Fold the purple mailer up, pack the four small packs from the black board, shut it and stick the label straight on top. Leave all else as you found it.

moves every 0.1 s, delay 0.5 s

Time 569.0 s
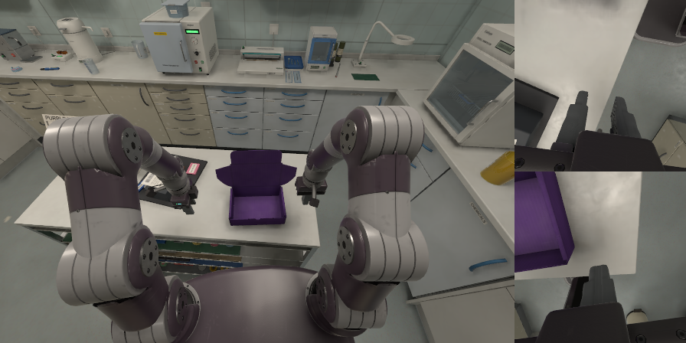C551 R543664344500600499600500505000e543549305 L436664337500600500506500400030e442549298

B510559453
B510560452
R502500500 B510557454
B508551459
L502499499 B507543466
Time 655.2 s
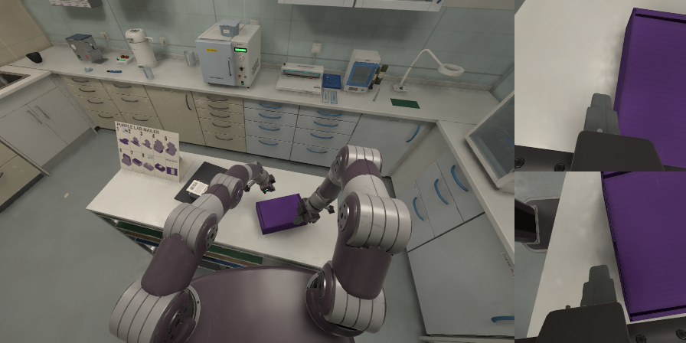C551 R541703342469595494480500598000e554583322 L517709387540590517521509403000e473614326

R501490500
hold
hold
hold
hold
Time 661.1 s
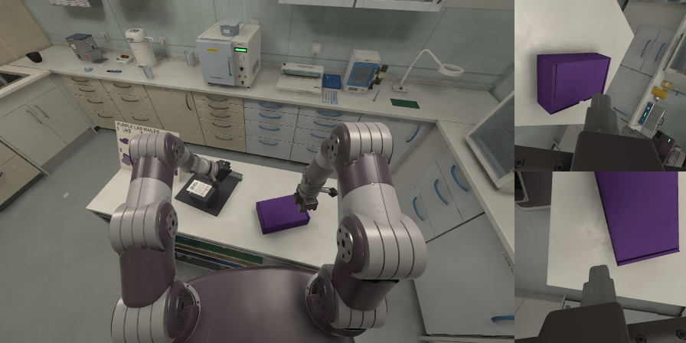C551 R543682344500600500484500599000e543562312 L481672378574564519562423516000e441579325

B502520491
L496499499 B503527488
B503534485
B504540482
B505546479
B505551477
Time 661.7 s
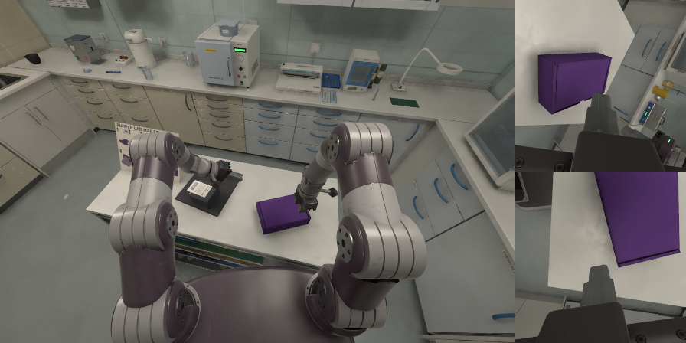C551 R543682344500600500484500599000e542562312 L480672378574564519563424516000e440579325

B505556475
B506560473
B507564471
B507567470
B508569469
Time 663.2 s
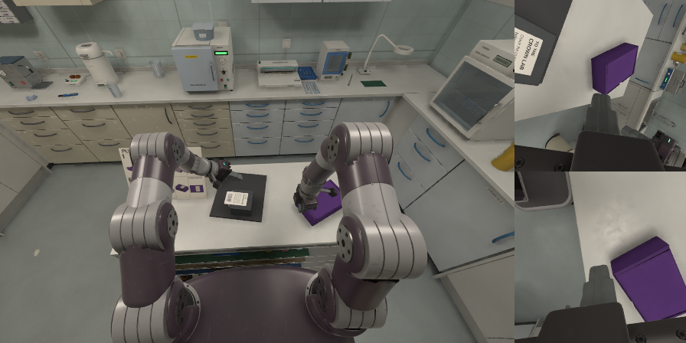C551 R543682344500600500484500599000e543562312 L481672378574564519562423516000e441579326

B504544481
B504538483
B503531486
B502524489
B501517492
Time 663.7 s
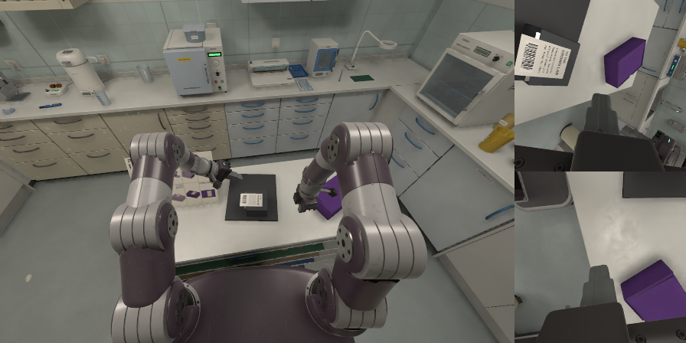C551 R544682344501600500484500599000e544562312 L481672378574564519562423516000e441579326

B501510496
hold
hold
hold
hold
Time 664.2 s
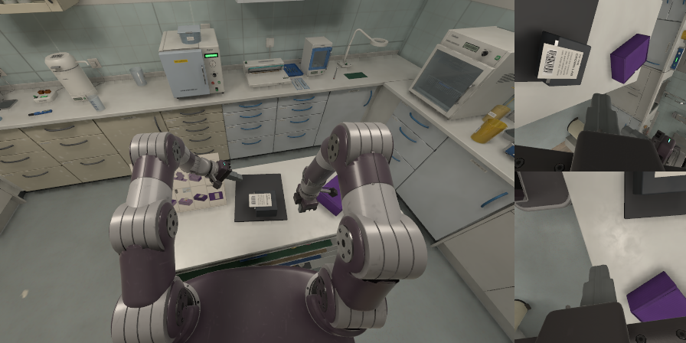C551 R544682343501600500484500599000e544562312 L481672378574564519562423516000e442579325

hold
hold
R499500499 L499500499
R500505499e500506501 L500504499e500506501
R501512499e500513500 L501511499e500513500
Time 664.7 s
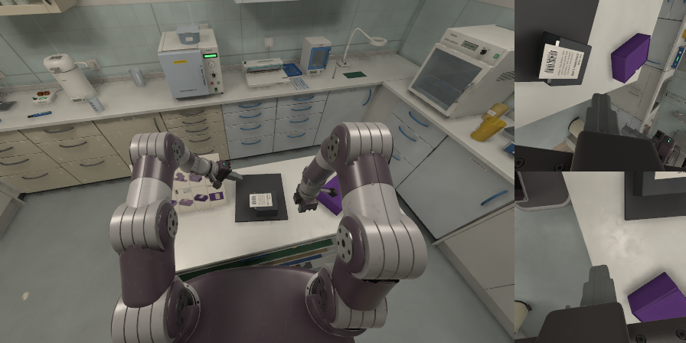C551 R543682344500600500484500599000e542562312 L480672378574564519562423516000e440579325

R501518499e500519500 L501518498e500520500
R500523499e500523502 L500523499e500524501
R499526499e500525504 L499526499e500527502
R499525499e500525503 L500525499e500526502
R500521499e500522500 L500521499e500523501
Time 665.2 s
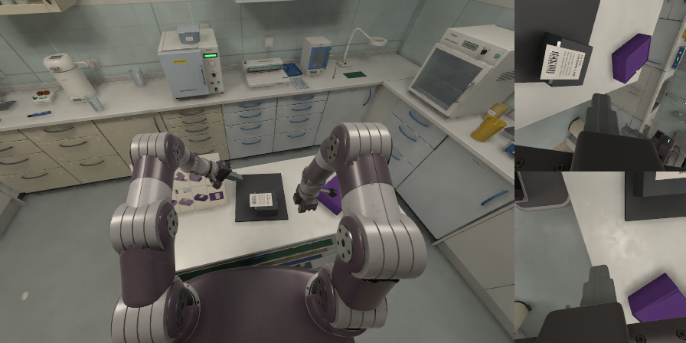C551 R543683344500600500484500599000e543562312 L481673378574564519562423516000e441579326

R500518499e500520499 L500518498e500521500
R500520498e500521500 L500520498e500522500
R500521499e500522501 L500521499e500523501
R500520499e500522501 L500520499e500522501
R500519499e500521500 L500519499e500521500
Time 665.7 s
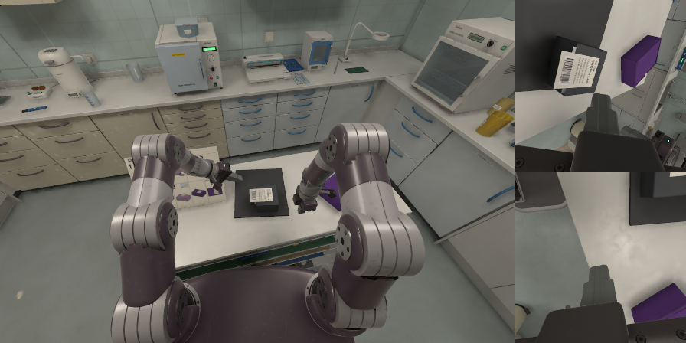C551 R543684343500600500484500599000e543562313 L481674378574564519562423516000e441580326

R500519499e500521500 L500519499e500521500
R500516499e500519498 L500516499e500519499
R500510499e500513497 L500509499e500513499
L500503498
hold
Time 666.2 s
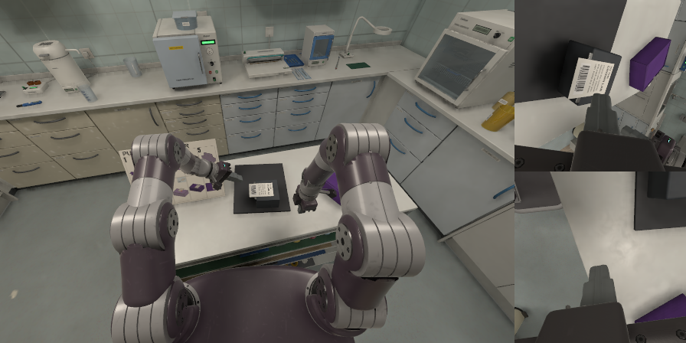C551 R543684343500600500484500599000e543563313 L481674378574564519562423516000e441581326

hold
hold
hold
L500507498502500491524
L499513498505499481500
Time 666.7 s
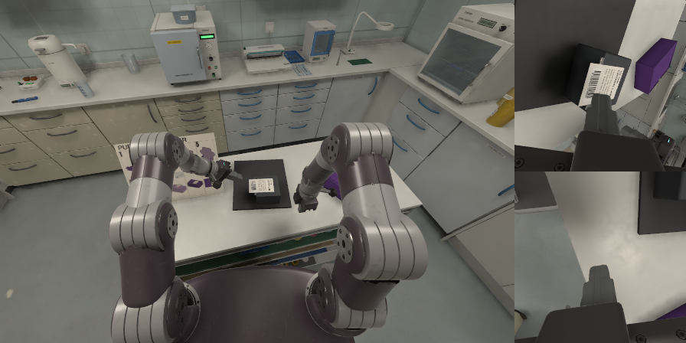C551 R543682344500600500484500599000e543562312 L481672378574564519562423516000e441579326

L497516498507498477500
L497516498507499477500
L500516498507499477500
L505516498506499477500
L516516499505499480500
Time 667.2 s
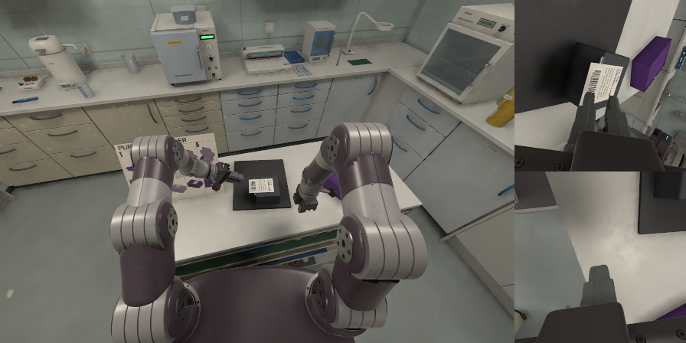C551 R543682344500600500484500599000e542562312 L480675378582553521552415514024e437586328

L526514500505499484500
L528508500503499490500
L522502500
L512499499
hold
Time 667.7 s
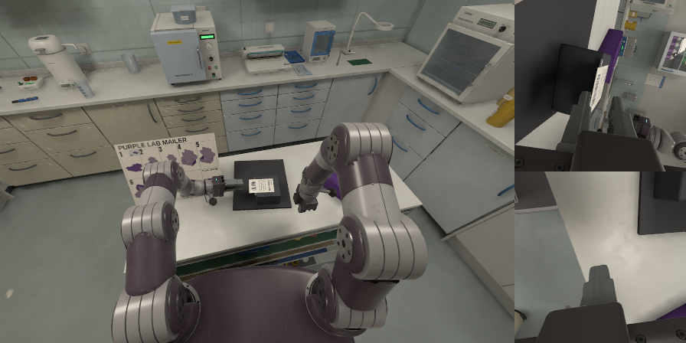C551 R543682344500600500484500599000e543562312 L482684377595517526517402505024e432609331

hold
hold
L500500500501500500476
hold
L500499499500500500500
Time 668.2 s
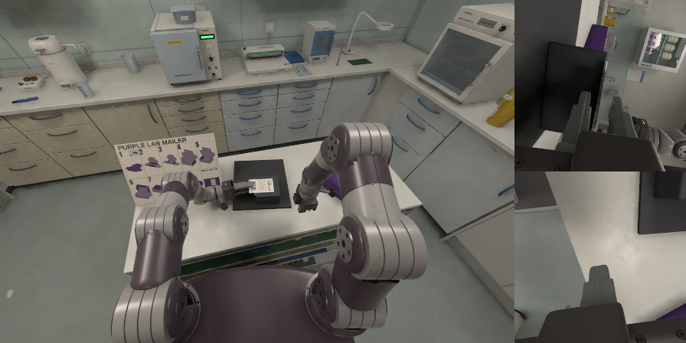C551 R543682344500600500484500599000e543562312 L492687378596505527505400502024e438622332

hold
hold
hold
L500500499
L500497499
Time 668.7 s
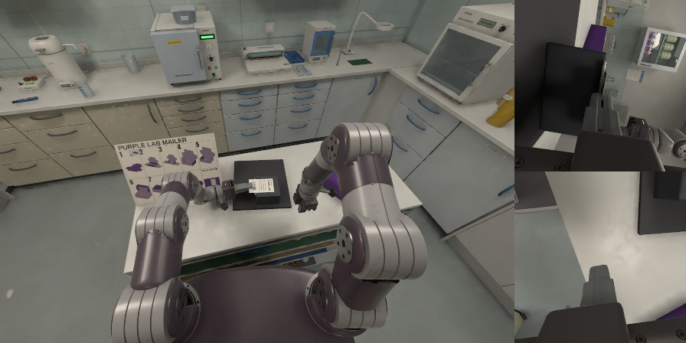C551 R543682344500600500484500599000e543562312 L492687378596505527505400501000e439622332

L499493499
L496486498
L493481498
L490479498
L491477498
L494471498
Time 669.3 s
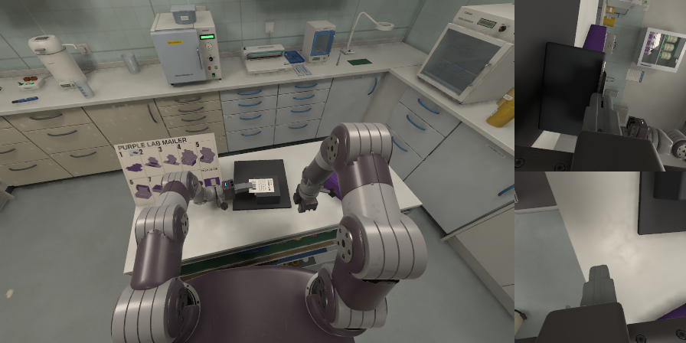C551 R543682344500600500484500599000e543562312 L492685378596505527505400502000e439620332

L497467499
L499477499
L500491498
hold
hold
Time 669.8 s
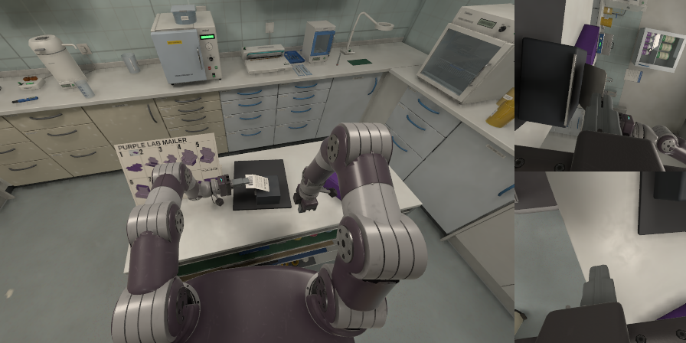C551 R543682344500600500484500599000e543562312 L489675377596505527505400502000e436612332

hold
L500499499 B500496501
B500490502
B500482504
B501475506
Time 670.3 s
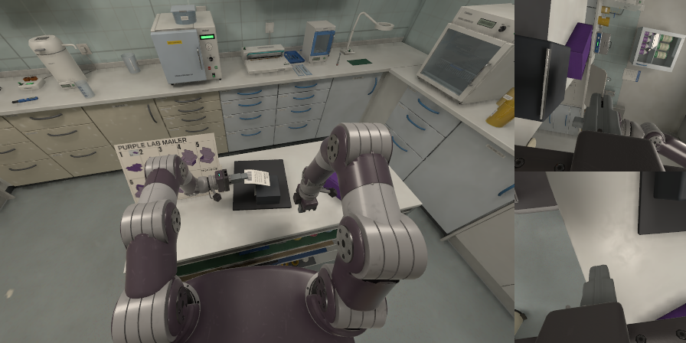C551 R543682344500600500484500599000e543562312 L488668377596505527505400502000e436603331

B501467507
B501461508
B501455510
B501449512
B501444513
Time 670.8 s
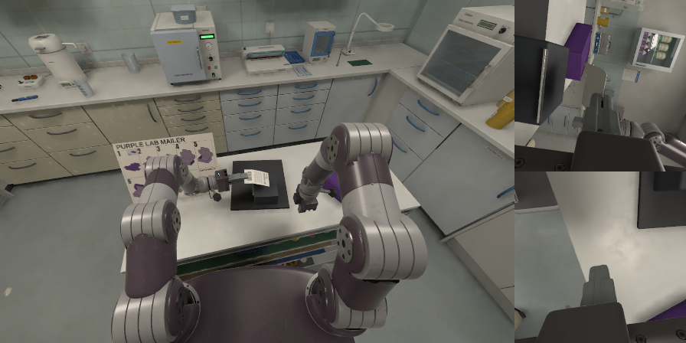C551 R544682344501600500484500599000e544562312 L489668378596505527505400501000e437603331

B502440513
B502436514
B502432515
B502430516
B502429516
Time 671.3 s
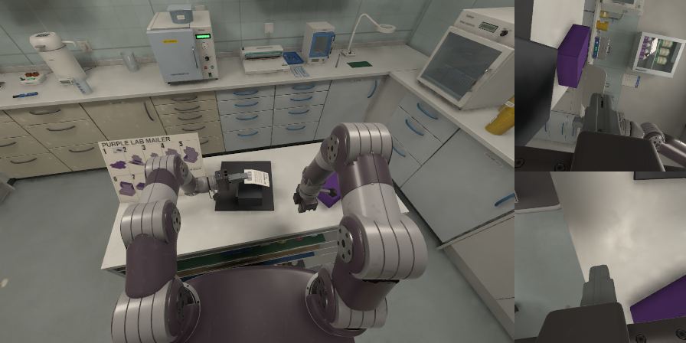C551 R544682344501600500484500599000e544562312 L488668377596505527505400501000e437603331

B502429516
B502428516
B502429516
B502431515
B502433515
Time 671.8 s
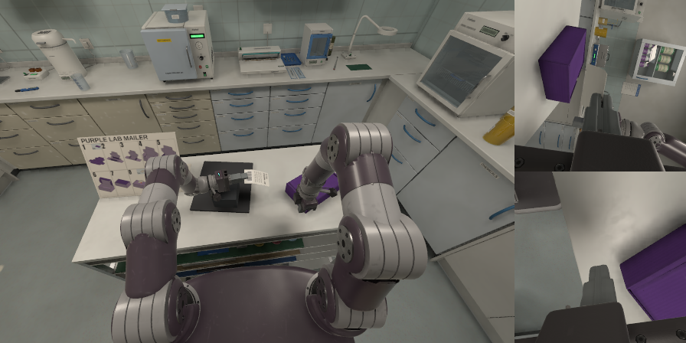C551 R543682344500600500484500599000e543562312 L488668377596505527505400501000e435603331

B502436514
B502441513
B502445512
B501450511
B501456510
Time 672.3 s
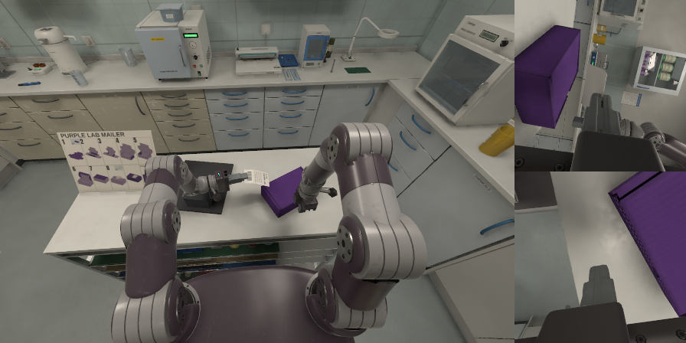C551 R543682344500600500484500599000e542562312 L488668377596505527505400501000e435603331

B501462509
B501469507
L498499499 B500476505
B500483504
B500491502
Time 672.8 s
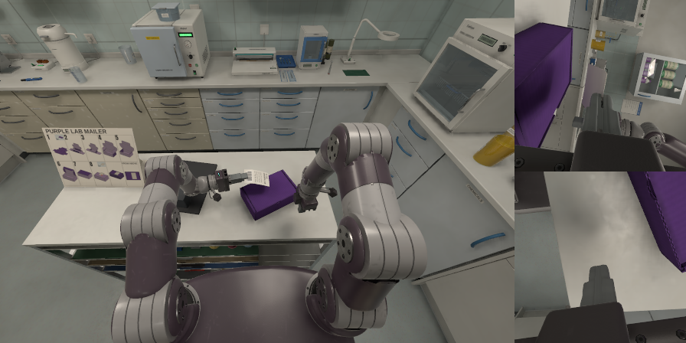C551 R543682344500600500484500599000e542562312 L487668377596505527505400501000e435603331

hold
hold
R497493509501494500500 L503499499500489499500
R498488520502488501500 L510499499500478500500
R499487524502486501500 L512499498499474500500
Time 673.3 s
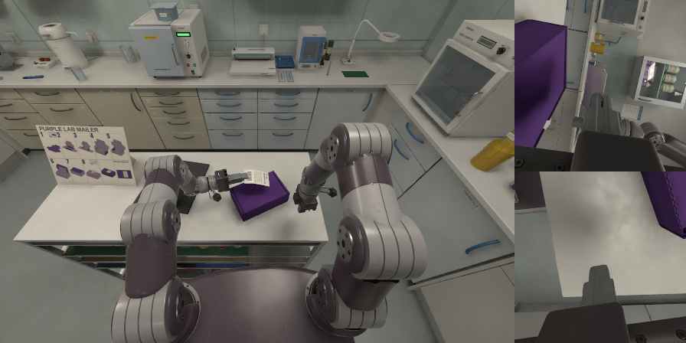C551 R543682344500600500484500599000e541562312 L487668377596505527505400501000e434603331

R498488524503487501500 L512499497499474500500
R494490525503489502500 L510500497500473500500
R490492524502491503500 L508501497500473500500
R488494524502493503500 L507501497499473500500
R487496524502495503500 L508500496499473500500
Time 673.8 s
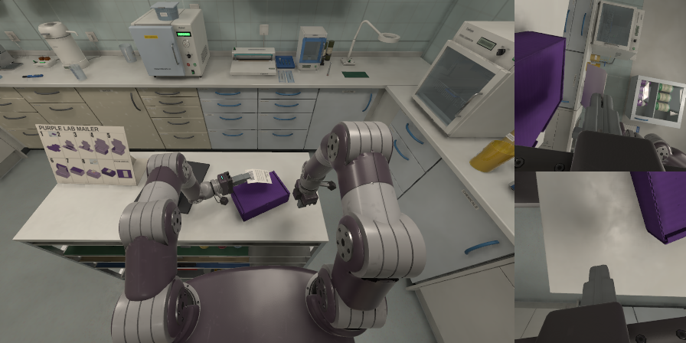C551 R543679349500600501473498596000e543562312 L491668377589505546504400503000e439600330

R485498522501497504500 L508500495500473499500
R484499522501499505500 L508500495500473499500
R483500522501500505500 L507500494500473500500
R483500522501500504500 L507500494500473500500
R483500521501499504500 L507501493500472499500
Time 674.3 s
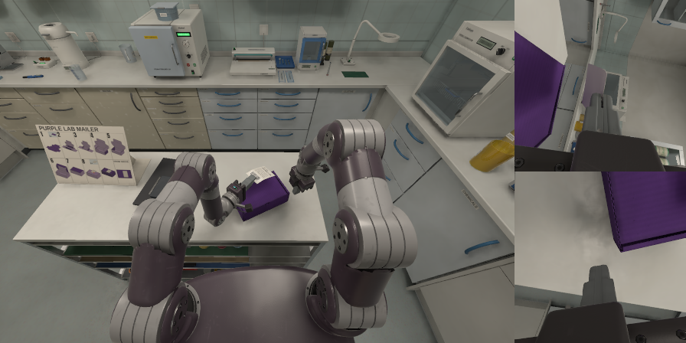C551 R538675363495600505457494590000e542563316 L495669376556507583503400506000e458596326

R483500522501499505500 L507502492500472499500
R482500522501500505500 L507503490500473499500
R482500522501500505500 L507505490499473499500
R482500521501500505500 L508507490499473499500
R482500521501500504500 L508509490500473499500
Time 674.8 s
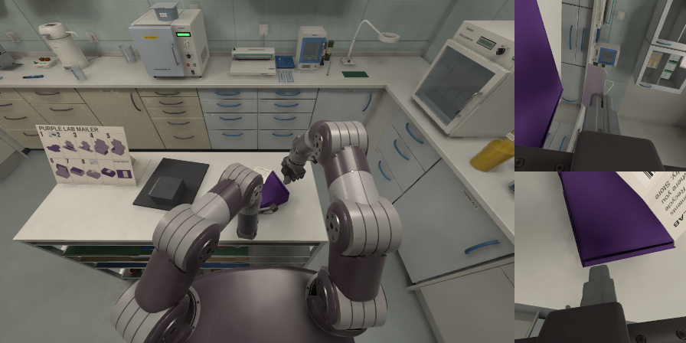C551 R529675376487599505455490589000e539569322 L498669374510508599501400508000e487596315

R483500522501500504500 L508511489500473499500
R484500520501500504500 L507512489499475499500
R489500512501500503500 L504508492499485499500
hold
hold
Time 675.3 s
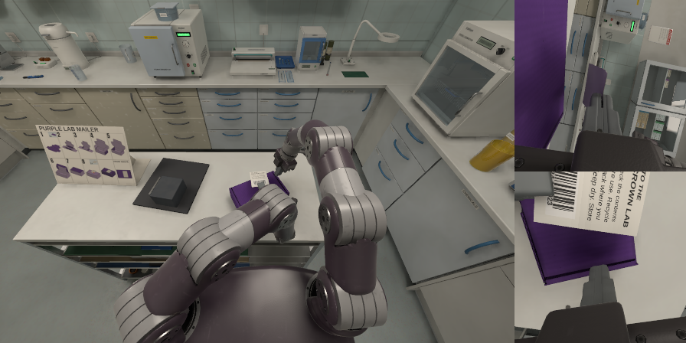C551 R519676389478597505455485588000e536579330 L502673369456508590496400507000e508604302

L499498498500500500500
L499499499
hold
hold
hold
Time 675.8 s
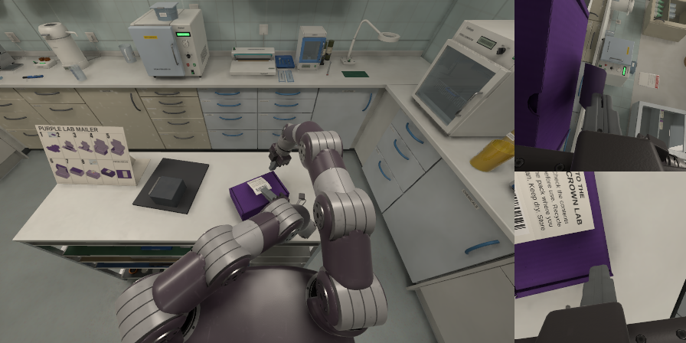C551 R515676395474596506456483588000e535584333 L504677366437509577494400507000e511612300

R499499499
R500499500
hold
hold
hold
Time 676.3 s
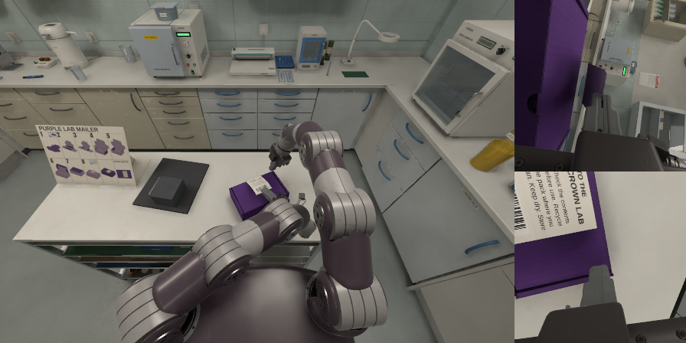C551 R515676395474596506456483588000e535584333 L504677366436509577494400507000e511613300

R486501491 L498504498499500499500
R474503484 L498509497497500497500
R469504481 L498511496497500497500
R469504481 L500511495497500497500
R470504481 L501511495496500497500
R471505482 L501509497496500497500
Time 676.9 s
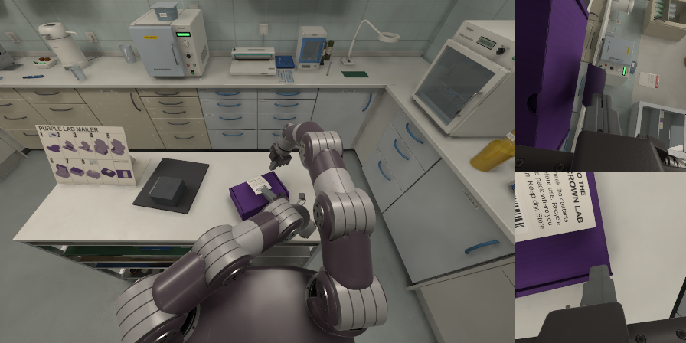C551 R515676396474596506456483588000e535584333 L504677366436509577494400507000e511613300

R474510484 L500506498497500497500
R479514487 L499504499
R488514492 L499501499499500499500
R496510497 L499500499
R500506499
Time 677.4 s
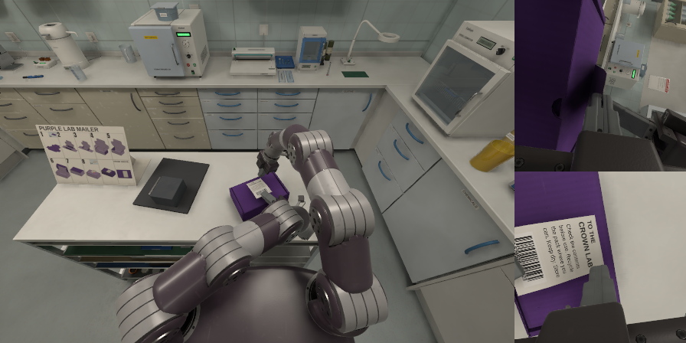C551 R499679386474596506456482588000e525581328 L504683364437517576489402513000e512614300

R500505499
R499505499
R499504499
R499504499
R499504499
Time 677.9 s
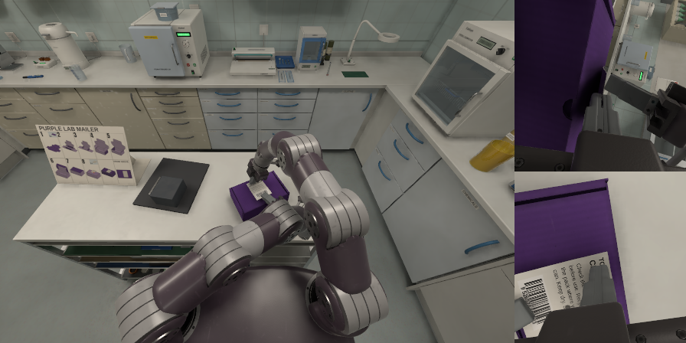C551 R492686382474596506456483588000e522584328 L504685364437521575487402516000e512614300

R499504499
hold
hold
L499499499500500500514
L499499499500500500509
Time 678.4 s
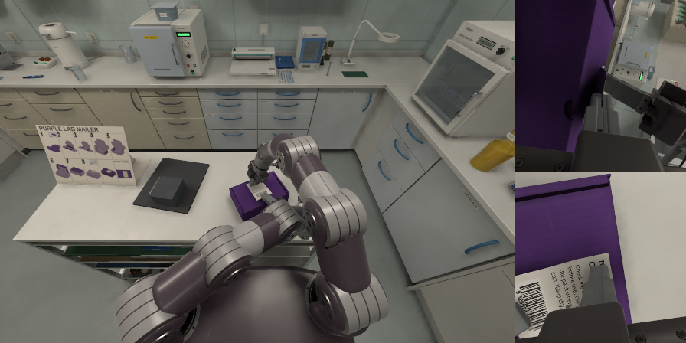C551 R492688382474596506456482588000e521586329 L504685364437521575487402516000e512614300

hold
hold
hold
L499499500500500499504
hold
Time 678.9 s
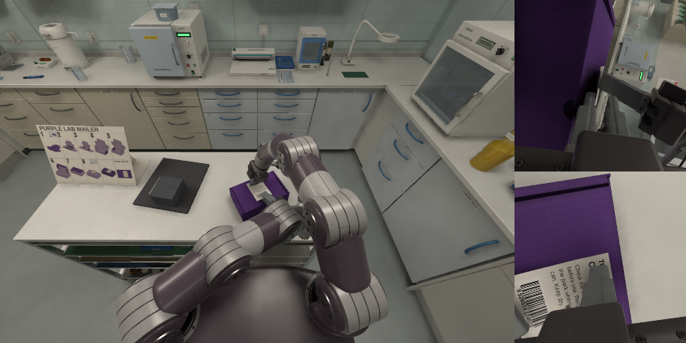C551 R492688382474596506456482588000e521586330 L504685364437521575487402516014e512614301

hold
hold
hold
Le496505497
Le494507494
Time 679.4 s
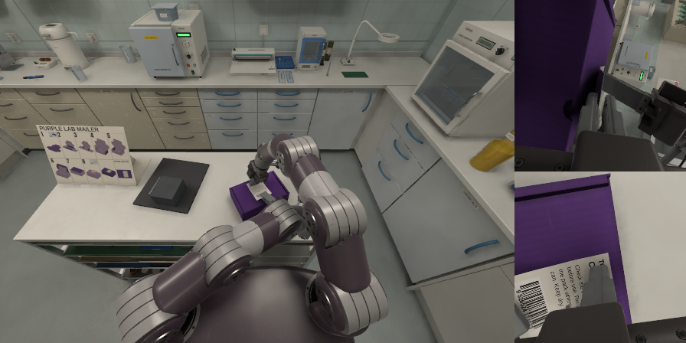C551 R492688382474596506456482588000e521586330 L504685365438521575486402516008e512613301

Re500502501 L500499499e492506493
L500497498
L499496494
L500496487
L494495480
R500503497e500504501 L478490476e494480490
R501500496e501503500 L464487475e485476489
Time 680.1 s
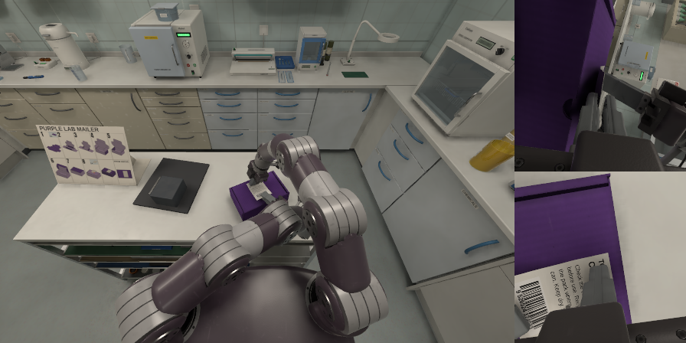C551 R492688382474596506456482588000e521586330 L504685365438521575486402516008e510614300

R501494496e501502499 L457486477e482475491
R502491493 L456485479
R505492487 L456484480
R507499484 L456485480
R505507489 L455485481
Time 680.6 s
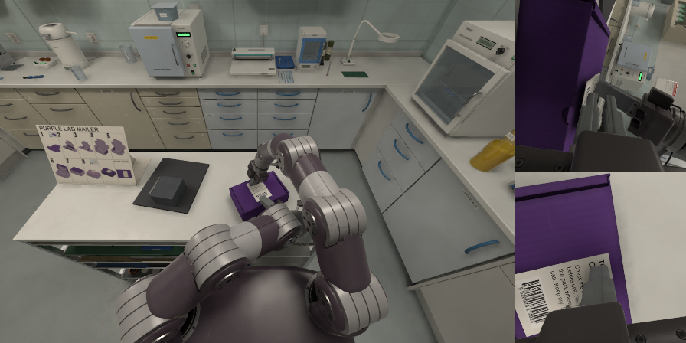C551 R491688382474596506456482588000e521586330 L500682357438521576486402516008e509609295

R501510495 L461487485
R500506497 L478493492
R501499496
R501494496
R502490494
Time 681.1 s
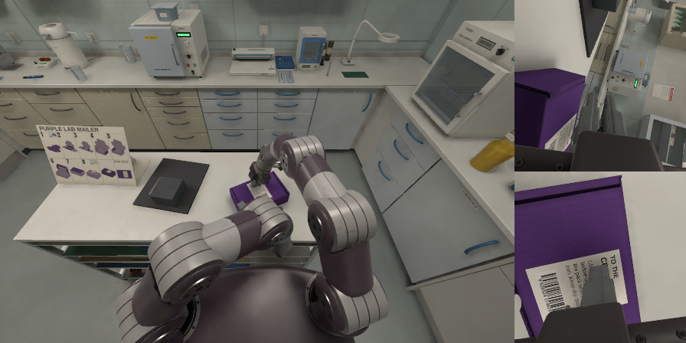C551 R494687377474596506456482588000e523583326 L478675346438522576486402516008e500595292

R505492487
R507500484 L499499498
R504507490
R502509495
R501506497
